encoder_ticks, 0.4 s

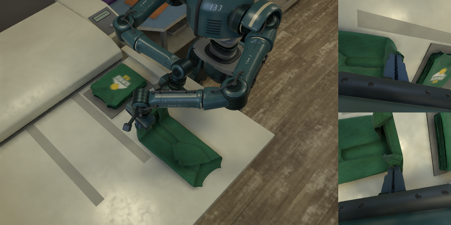R joints 82 -3 -95 92 -111 101 93, 398 54 1006, 25 -24 -94, -1 -97 25, 2. L joints 85 23 -93 74 97 -73 -130, 541 58 1006, -2 -24 -97, 1 -97 24, 3. Torso joints 493. Base. Camera 927 676 2040, -39 -45 -80, -71 70 -5
2986,2017,969,3097,786,3202,3108,2,3015,2306,988,2886,3150,1212,564,3,493,0,0,2048

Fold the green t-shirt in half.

2986,2015,968,3095,786,3203,3107,2,3014,2307,989,2887,3150,1213,563,3,493,0,50,2047
